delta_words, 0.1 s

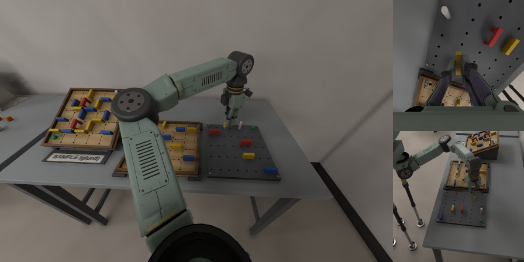R 147 382 493, 1 100 1, 35 1 -94, 11. Base. Camera 496, 0 67 74, 100 0 0

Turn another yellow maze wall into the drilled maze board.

R left 44 away 2 tipnear 1 ccw 10 tipleft 1 close 11 B500500500
